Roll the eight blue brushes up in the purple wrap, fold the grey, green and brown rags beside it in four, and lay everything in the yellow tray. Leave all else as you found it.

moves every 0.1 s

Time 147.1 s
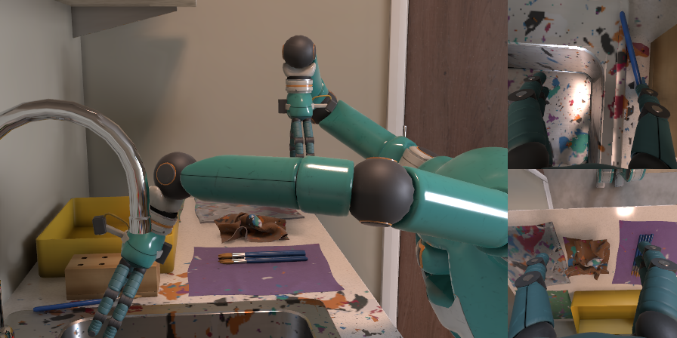C511 R524559599500600500510500401126t500425646i512574647m488574647e542537661 L444599478453588495489500599126t500575646i512426647m488426647e542548457

L507501501
L508501501
L509500501
L508500501
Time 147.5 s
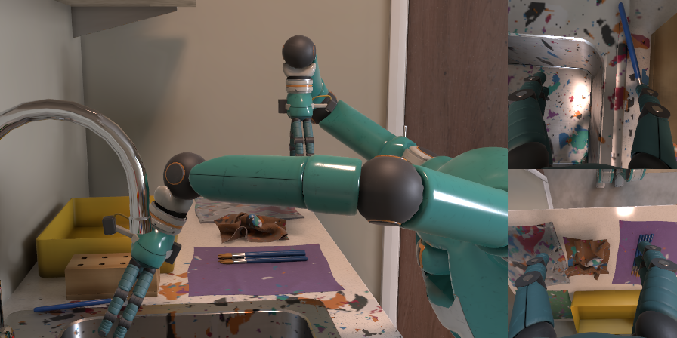C511 R524559599500600500510500401126t500425646i512574647m488574647e542537661 L448599479454588495489500599126t500575645i512426647m488426647e544547454

L507501501
L506501501
L505500501
L505501501
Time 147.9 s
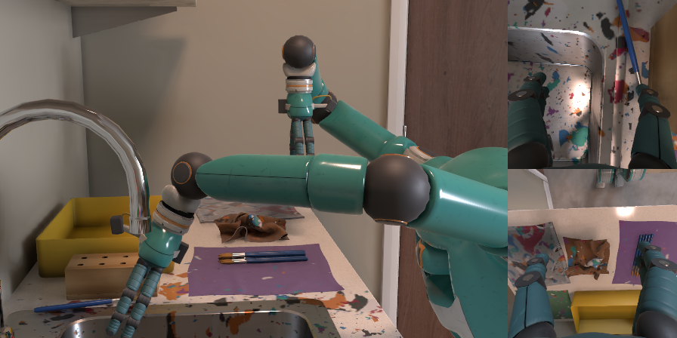C511 R524559599500600500510500401126t500425646i512574647m488574647e542537661 L450599479453588495489500599126t500575645i512426647m488426647e546546452

hold
hold
hold
L500498499i500501500m500501500
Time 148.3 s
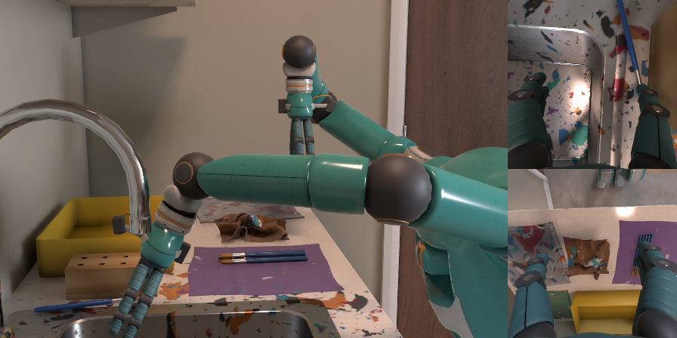C511 R524559599500600500510500401126t500425646i512574647m488574647e542537661 L451599479454588495489500599126t500575645i512426647m488426647e546546452

L500494499t500495502i500504501m500504501
L500491499
L500490499m500503501
L500490498t500500499i500501499m500501499
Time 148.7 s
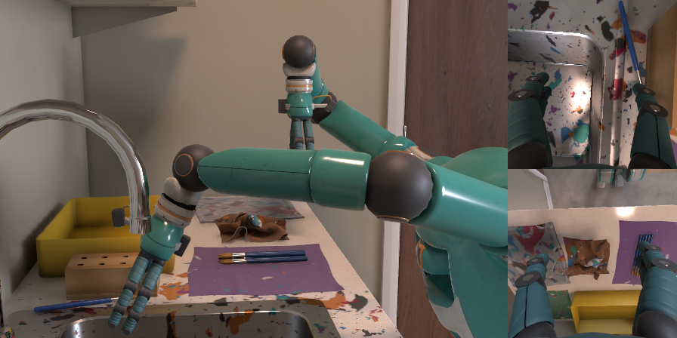C511 R524559599500600500510500401126t500425646i512574647m488574647e542537661 L451596479454588495490501599124t500571647i512429648m488429648e546545452

L499491498t500501500i500501500m500501500
L496494497500500502500t500501498i500501499m500500499
L491497497499500503500t500491499i500509499m500509499
L487498496498500505500t500490499i500510499m500510499
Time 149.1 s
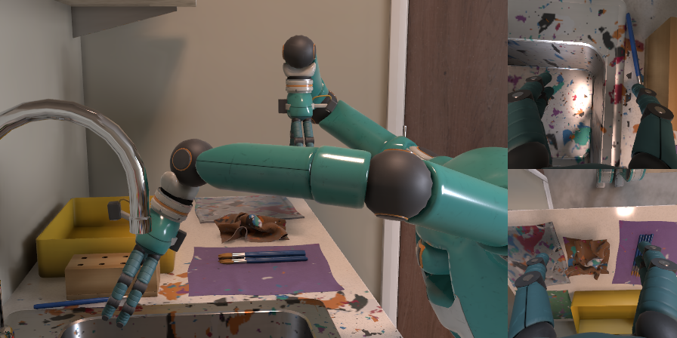C511 R524559599500600500510500401126t500425646i512574647m488574647e542537661 L448593477451587494490501599113t500566646i512436647m488436647e546544453

L484498497498501506500t500495500i500499500m500499500
L483498496497501507500t500497501i500502501m500501501
L481498495497500508500t500500499i500503500m500504500
L479499495497500508500t500499499i500504499m500503499
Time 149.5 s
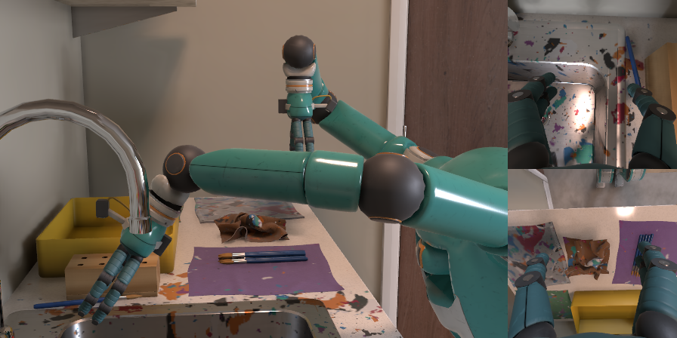C511 R524559599500600500510500401126t500425646i512574647m488574647e542537661 L440592475442581491490504599105t500562646i512440647m488440647e544546454

L478499495497501508500t500498499i500502499m500503499
L477499495496501509500t500498500i500501500m500501500
L476498494496501510500t500495501i500503501m500503501
L477499495497501509500t500500501i500501500m500501500
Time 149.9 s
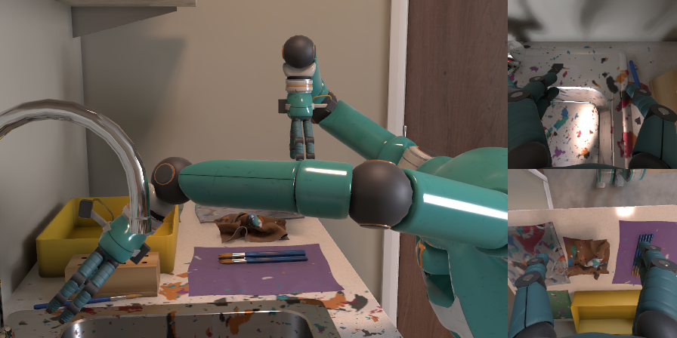C511 R524559599500600500510500401126t500425646i512574647m488574647e542537661 L429591473431572487491508599100t500559646i512442647m488442647e541549458

L477499495497500509500t500501500
L477499495497500509500
L479499495497500508500t500500499i500499500m500499500
L481499496497501507500
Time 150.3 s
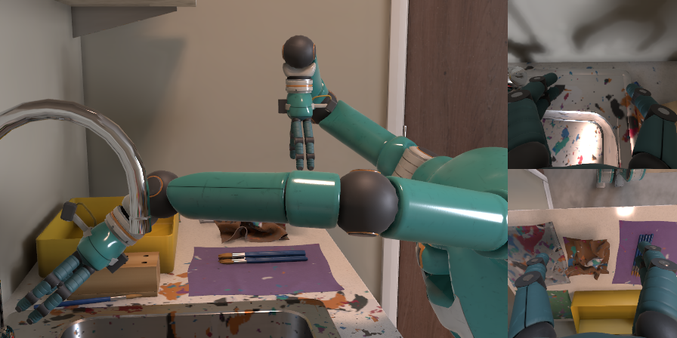C511 R524559599500600500510500401126t500425646i512574647m488574647e542537661 L420591470423562485490512599102t500560646i512441647m488441647e538553462

L482499496497501507500
L484500497498500506500
L487500497499500504500
L491501498499500502500
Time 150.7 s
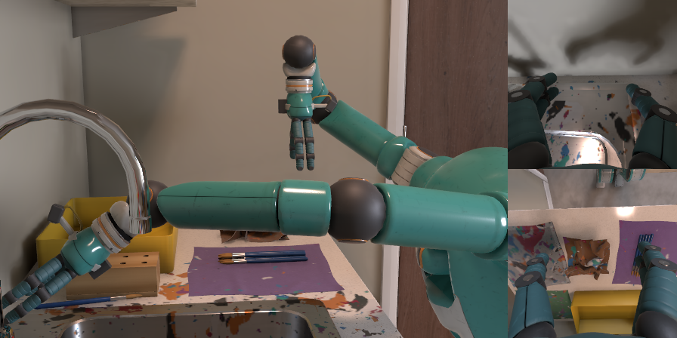C511 R524559599500600500510500401126t500425646i512574647m488574647e542537661 L413590469419556484490514599102t500560645i512441647m488441647e535557467

L495504499
L497507499
L498508499
L498508500
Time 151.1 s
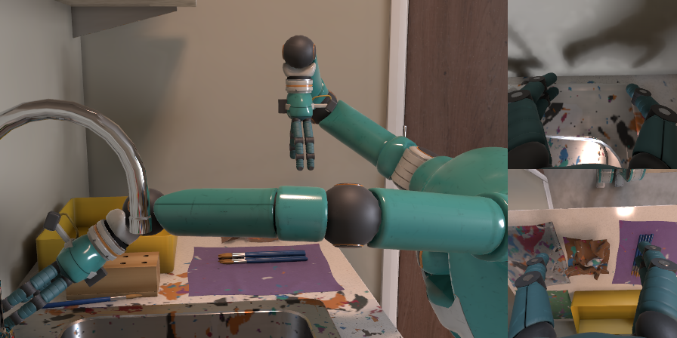C511 R524559599500600500510500401126t500425646i512574647m488574647e542537661 L412593469419556483489514598102t500560645i512441647m488441647e533559469

L498508499
L498508499
L499506500
L499503501
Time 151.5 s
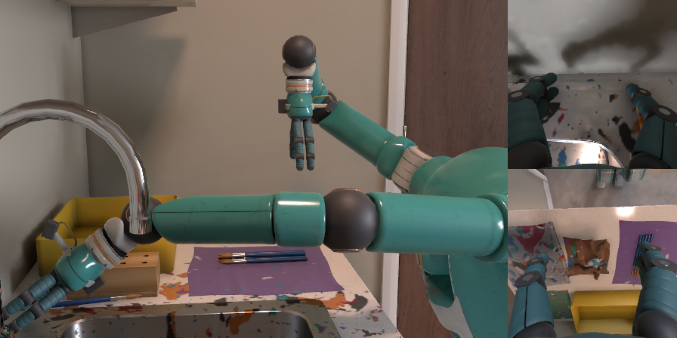C511 R524559599500600500510500401126t500425646i512574647m488574647e542537661 L411596468419556483489514598102t500560645i512441647m488441647e533561470

hold
L500500500
hold
Lt500504500i500496500m500496500
L499500501t500513500i500487500m500488500
Lt500512501i500489501
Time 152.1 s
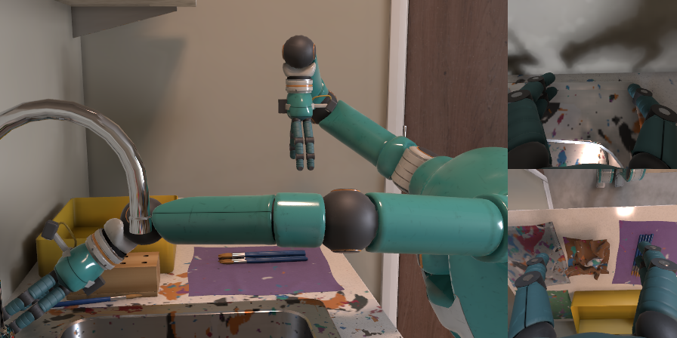C511 R524559599500600500510500401126t500425646i512574647m488574647e542537661 L411596468419556483489514598113t500565646i512435647m488435647e533561470

L498500502i500491500m500491500
L498499502t500504500
L498499503m500498500
L497499503
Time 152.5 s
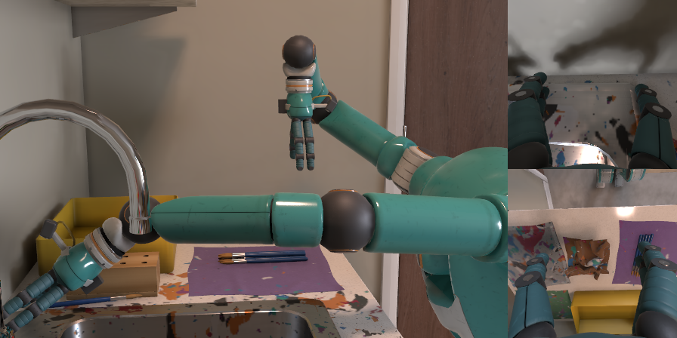C511 R524559599500600500510500401126t500425646i512574647m488574647e542537661 L410596469419556483489514598126t500574646i512426647m488426647e532562472

L497500503501500501500
L498501503
L498500502
hold
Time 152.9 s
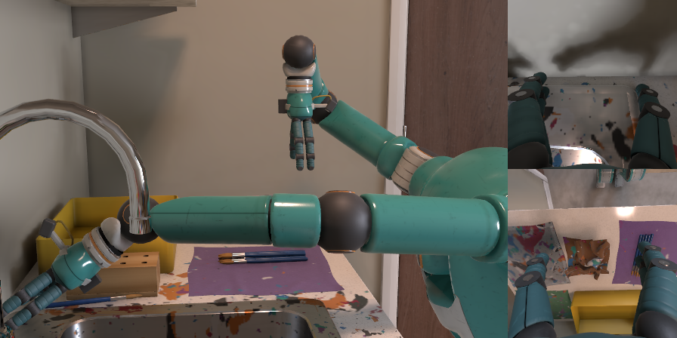C511 R524559599500600500510500401126t500425646i512574647m488574647e542537661 L409596471418555484489513599126t500575646i512426647m488426647e531563474

L500502502
L500505501
L501506500
L501505501
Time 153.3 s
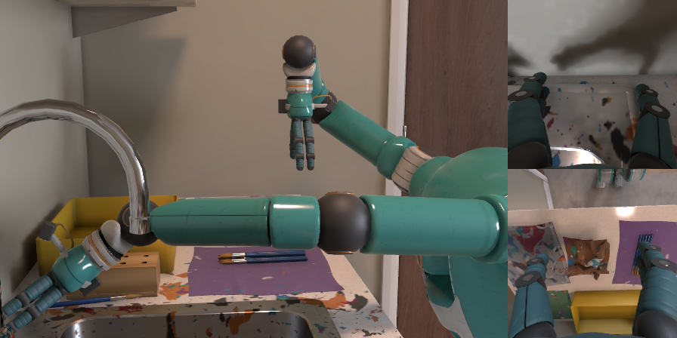C511 R524559599500600500510500401126t500425646i512574647m488574647e542537661 L409598471418555484489513599126t500575646i512426647m488426647e531563474

hold
L500501500
hold
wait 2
L502500500
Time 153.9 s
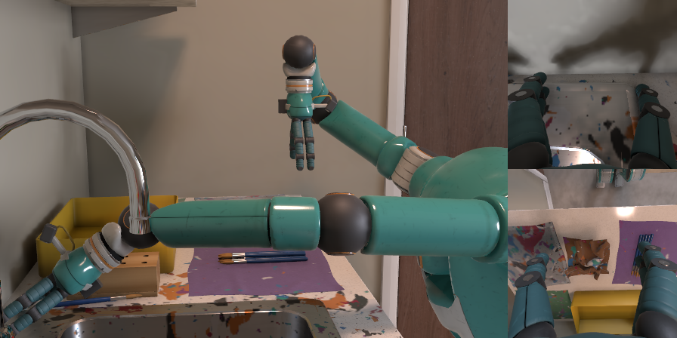C511 R524559599500600500510500401126t500425646i512574647m488574647e542537661 L409598471418555484489513599126t500575646i512426647m488426647e531564474

L504500501
L505500501
L505500501
L505500501
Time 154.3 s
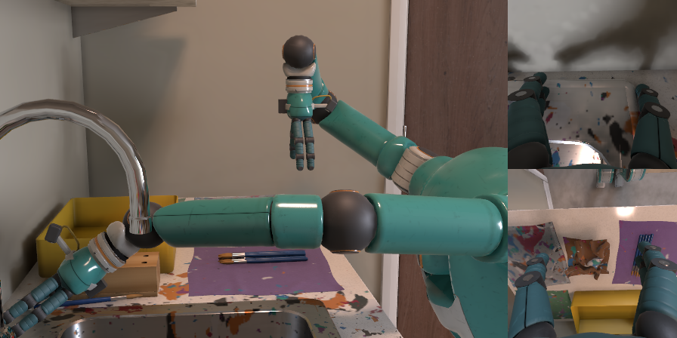C511 R524559599500600500510500401126t500425646i512574647m488574647e542537661 L411599472418555484489513599126t500575646i512426647m488426647e533562470

L505500501
L506500502
Re500500500 L506500501e504492494
L506500501
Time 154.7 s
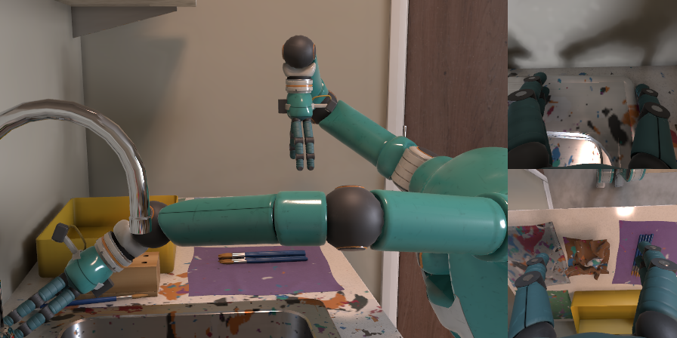C511 R524559599500600500510500401126t500425646i512574647m488574647e542537661 L414599472418555484489513599126t500575646i512426647m488426647e534559467

L505500502
L505500501
L506500501
L506500501
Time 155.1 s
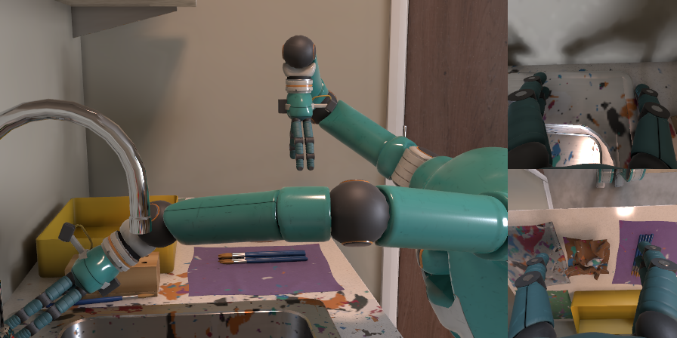C511 R524559599500600500510500401126t500425646i512574647m488574647e542537661 L416599473418555484489513599126t500575646i512426647m488426647e536557464

L506500501
L505500502
L505500502
L506500501
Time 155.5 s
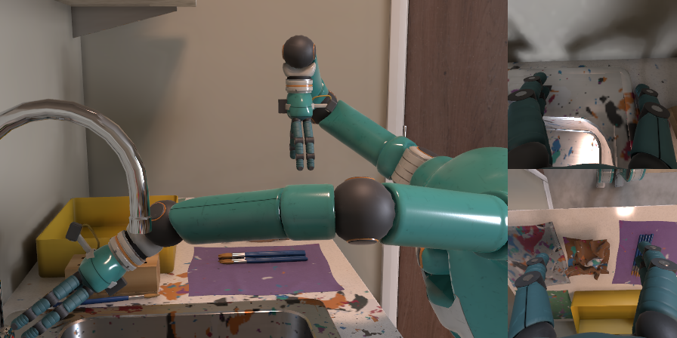C511 R524559599500600500510500401126t500425646i512574647m488574647e542537661 L418599474418555484489513599126t500575646i512426647m488426647e537556462

L506500501
L505500501
L504500501
L503501501
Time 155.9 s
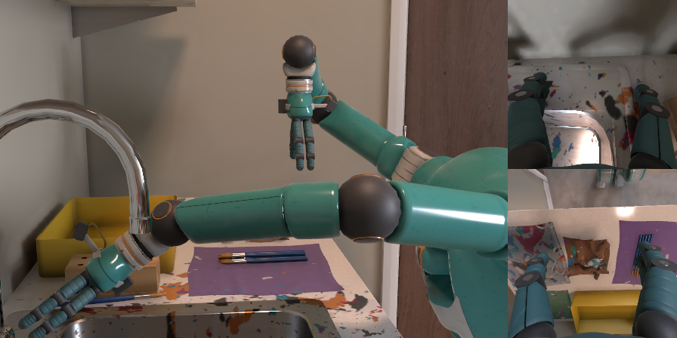C511 R524559599500600500510500401126t500425646i512574647m488574647e542537661 L421598474418555484489513599126t500575646i512426647m488426647e538554460

hold
L501500500
hold
L500500500
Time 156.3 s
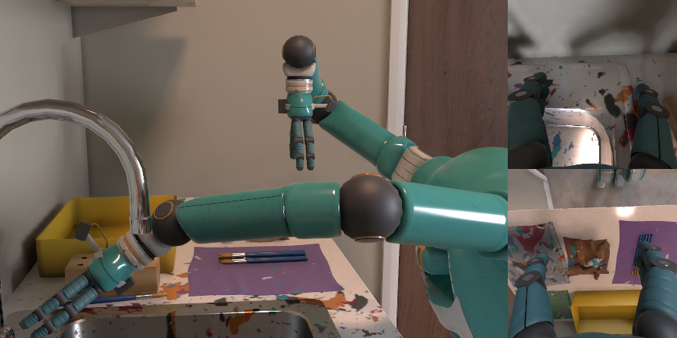C511 R524559599500600500510500401126t500425646i512574647m488574647e542537661 L421599474418555484489513599126t500575646i512426647m488426647e539554460

hold
hold
L502500501
L504500501
L505500500
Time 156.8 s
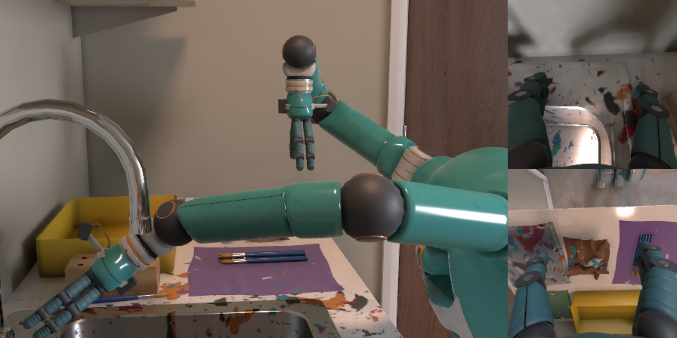C511 R524559599500600500510500401126t500425646i512574647m488574647e542537661 L422599474418555484489513599126t500575646i512426647m488426647e539554459

L506500500
L506500500
L506500501
L505500501
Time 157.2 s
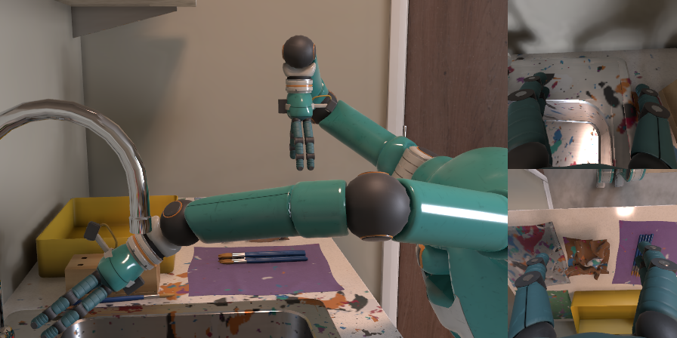C511 R524559599500600500510500401126t500425646i512574647m488574647e542537661 L425599475418555484489513599126t500575646i512426647m488426647e541553457

L505500501
L506500501
L506500501
L505499501
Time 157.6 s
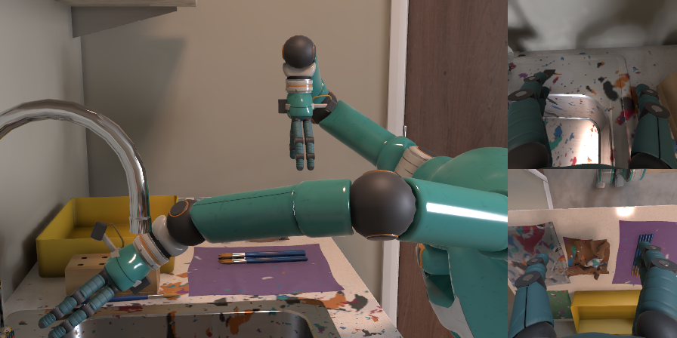C511 R524559599500600500510500401126t500425646i512574647m488574647e542537661 L427599475418555484489513599126t500575646i512426647m488426647e542552455

L505500501
L506500501
L506500500
L505500500
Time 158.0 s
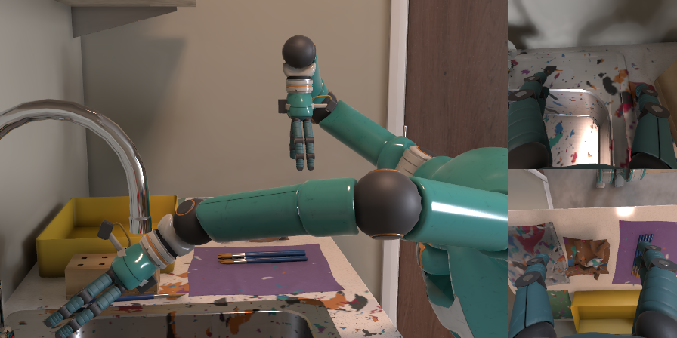C511 R524559599500600500510500401126t500425646i512574647m488574647e542537661 L430598475418555484489513599126t500575646i512426647m488426647e543551453

L505500501
L506500501
L506500501
L505500501
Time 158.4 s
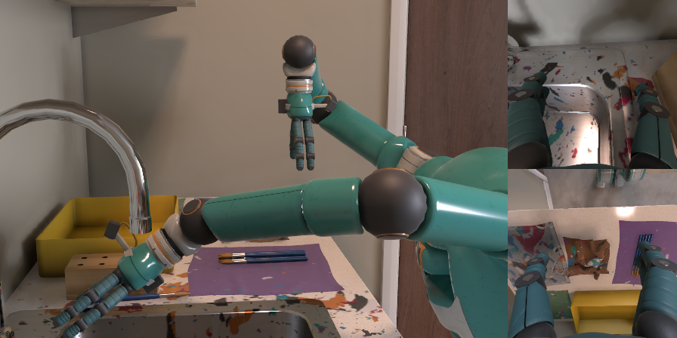C511 R524559599500600500510500401126t500425646i512574647m488574647e542537661 L432598476418555484489513599126t500575646i512426647m488426647e545551452

L505500501
L506500500e503495498
L506500501
L505500501
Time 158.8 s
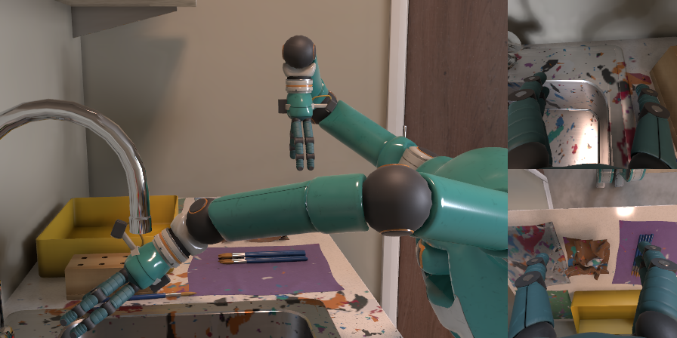C511 R524559599500600500510500401126t500425646i512574647m488574647e542537661 L435598476418555484489513599126t500575646i512426647m488426647e546549450

L505501501
L506500501
L506500501
L505500500
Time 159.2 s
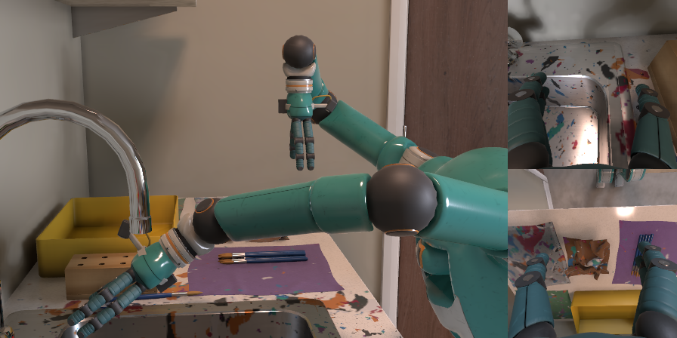C511 R524559599500600500510500401126t500425646i512574647m488574647e542537661 L437599477418555484489513599126t500575646i512426647m488426647e547549449

L505500500
L505500501
L504500501
hold
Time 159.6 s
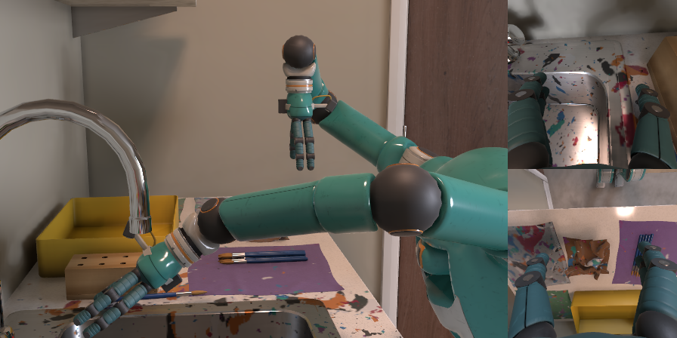C511 R524559599500600500510500401126t500425646i512574647m488574647e542537661 L439598477418555484489513599126t500575646i512426647m488426647e548548448

L501500500
hold
hold
hold
L500493500
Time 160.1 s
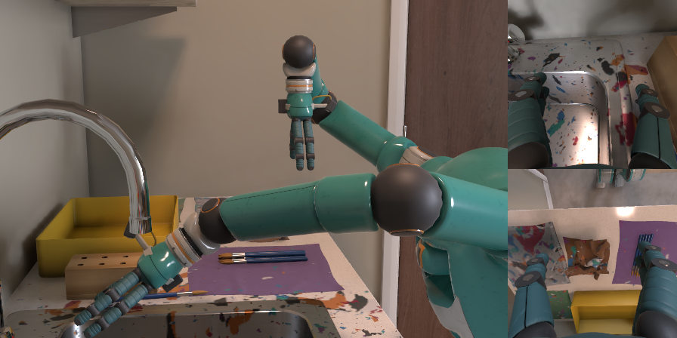C511 R524559599500600500510500401126t500425646i512574647m488574647e542537661 L439598477418556484489513599126t500575646i512426647m488426647e548548448

L499486500
L499479499
L499476499
L500474499
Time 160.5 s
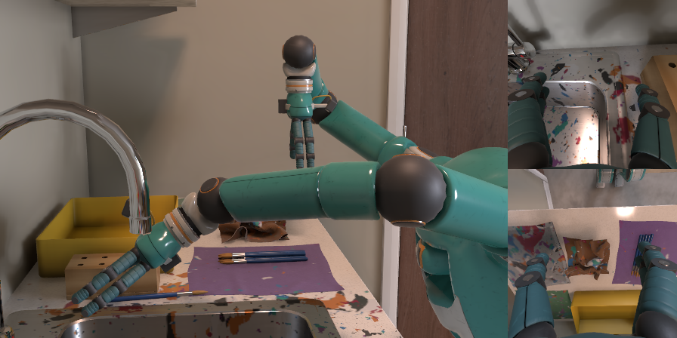C511 R524559599500600500510500401126t500425646i512574647m488574647e542537661 L439589477418556484489513599126t500575646i512426647m488426647e549545448

L500474498
L499478498
L499482500500500499500t500496500i500504500m500504500e502490504
L502489502501500497500t500488500i500512500m500512500
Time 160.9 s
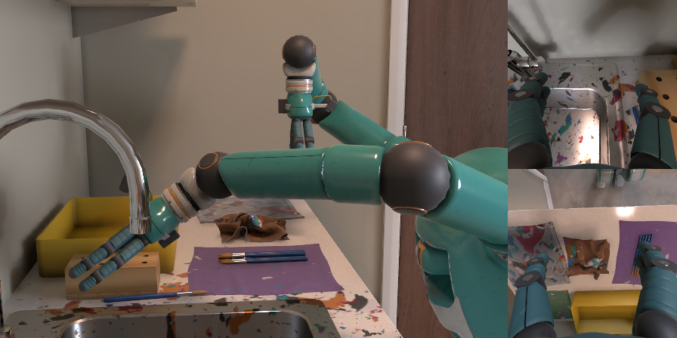C511 R524559599500600500510500401126t500425646i512574647m488574647e542537661 L439580476419556484490513599126t500572646i512429647m488429647e551541449

L505494505501499495500t500489500m500511500
L508498507502499492500t500490499i500510499m500510499
L509498508503499491500t500493499i500510499m500510499
L510497508503498490500t500494500i500511500m500511500
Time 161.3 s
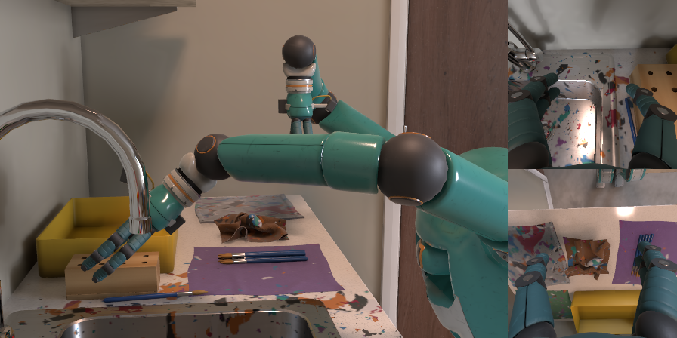C511 R524559599500600500510500401126t500425646i512574647m488574647e542537661 L443579479427566485489510599097t500559645i512444646m488444646e550539451

L511498510503498489500t500495500i500512500m500512500
L512498511503498488500t500494500i500512497m500512497
L513498511503497487500t500492500i500512493m500512493
L513497511504497487500t500491500i500513486m500513486
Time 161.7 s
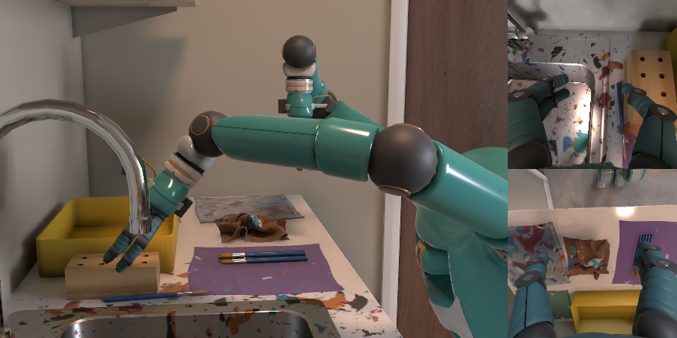C511 R524559599500600500510500401126t500425646i512574647m488574647e542537661 L448578484441579486487508599073t500551646i512461642m488461642e548536455

L514498511504498486500t500491498i500512487m500512487
L513499511504498486500t500491494i500511491m500511491
L513498512503498487500t500491491i500510497m500510497
L512498511503498487500t500489487i500511499m500511499
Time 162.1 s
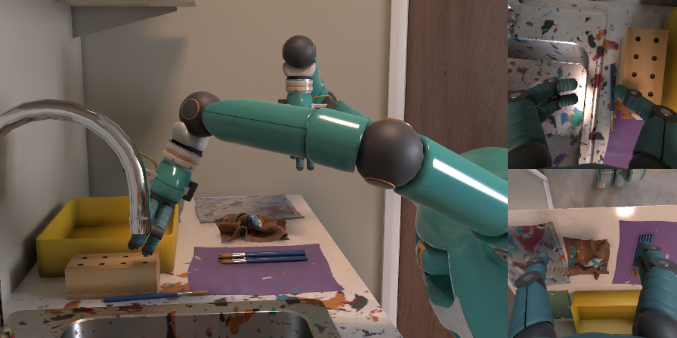C511 R524559599500600500510500401126t500425646i512574647m488574647e542537661 L455577489458590489486505599047t500538638i512475631m488475631e545535461

L512499511503498488500t500489489i500505500m500505500
L511500510503498489500t500491494i500505500m500505500
L509499508503498490500t500494498i500503500m500503500
L507501507503499491500t500495500m500503500
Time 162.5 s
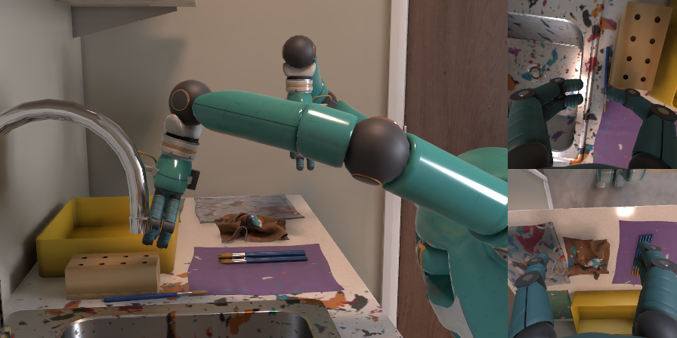C511 R524559599500600500510500401126t500425646i512574647m488574647e542537661 L459577493474596493483502599029t500527630i512481631m488481631e542535468

L506502507502499492500t500494500
L505503507502499493500t500496500
L505504507502499493500t500496498i500502499m500501499
L505505507501499494500t500500499i500501500m500501500
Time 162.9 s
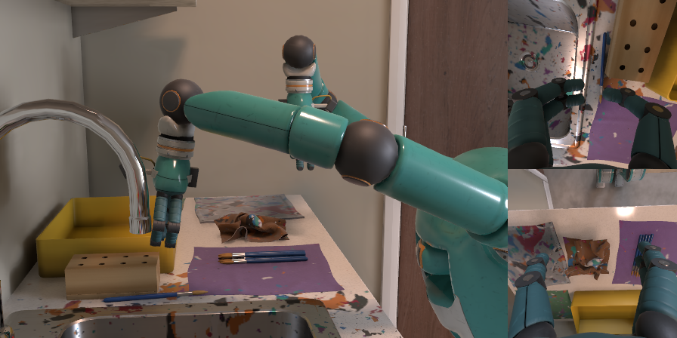C511 R524559599500600500510500401126t500425646i512574647m488574647e542537661 L462579497485599496482501598023t500522629i512482630m488482630e540537473

L505504506501499494500t500498499i500502499m500502499
L504504506502499494500t500497501i500499501m500500501
L504505506502498494500t500498500i500501500m500501500
L504506506501499494500t500498501i500499501m500499501
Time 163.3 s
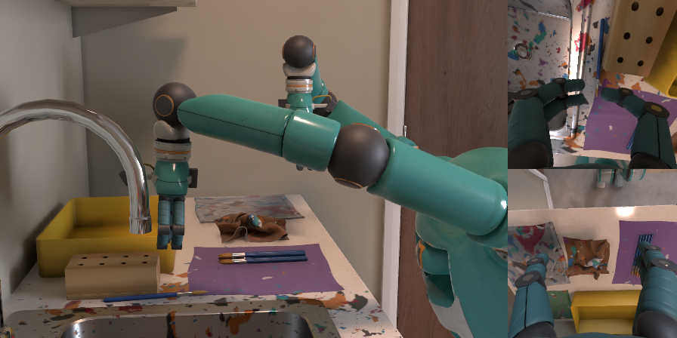C511 R524559599500600500510500401126t500425646i512574647m488574647e542537661 L464581499494600498480501598020t500520629i512483630m488483630e537539477

L504506505501499494500m500499500
L503506505502499495500i500499500
L503506504501499496500
L503506504501500497500
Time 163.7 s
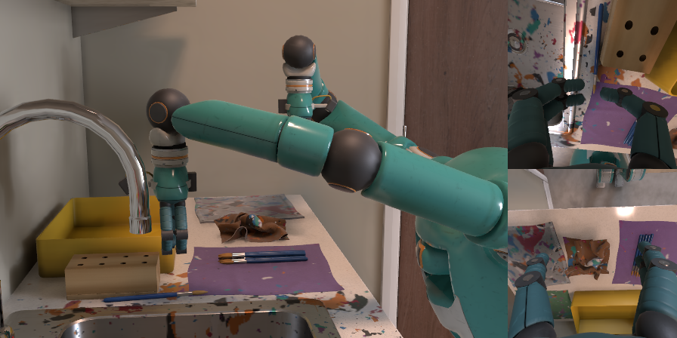C511 R524559599500600500510500401126t500425646i512574647m488574647e542537661 L466583502501600500479500598020t500519630i512482631m488482631e535541481

L502507503501500497500
L501508501
L500509501
L500510500
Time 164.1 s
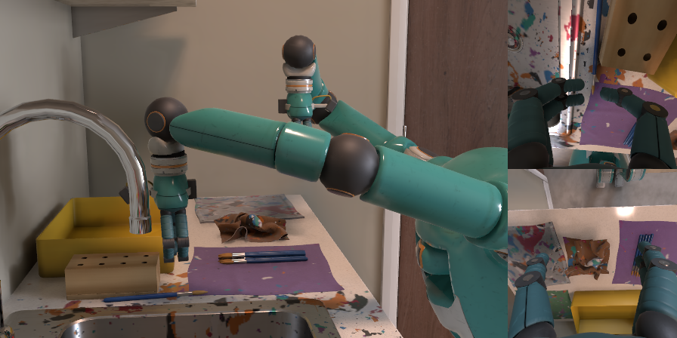C511 R524559599500600500510500401126t500425646i512574647m488574647e542537661 L466587502503600501479500598020t500519630i512482631m488482631e535543481

L500511500
L500512500
L500513500
L500513500
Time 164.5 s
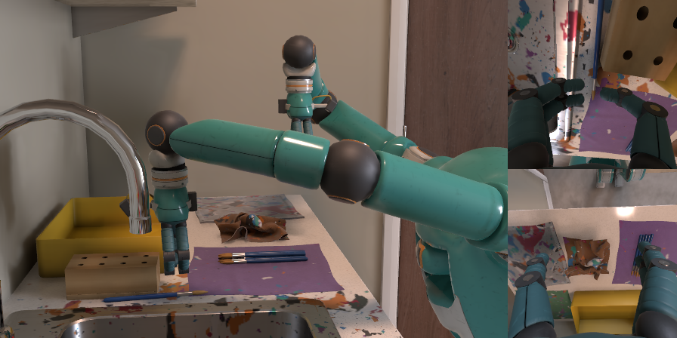C511 R524559599500600500510500401126t500425646i512574647m488574647e542537661 L466593502503600501479500598020t500519630i512482631m488482631e535545478

L500512500
L500510500
L500510499
L500509500
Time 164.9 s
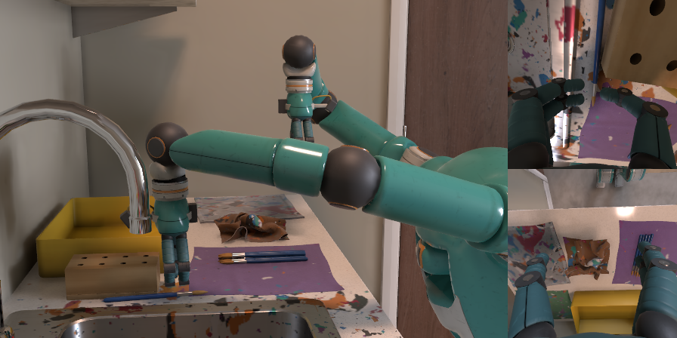C511 R524559599500600500510500401126t500425646i512574647m488574647e542537661 L466597502503600501479500598020t500519630i512482631m488482631e534547476

L500506500e500498500
L500503500
hold
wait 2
L499501500
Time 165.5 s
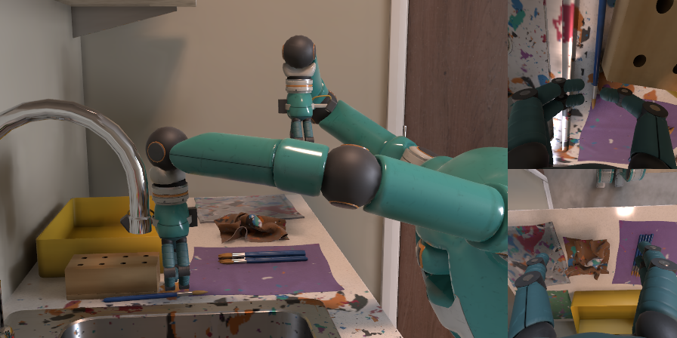C511 R524559599500600500510500401126t500425646i512574647m488574647e542537661 L466598502503600501479500598020t500519630i512482631m488482631e535546476

L499503501
L499505501
L499505501
L498505501
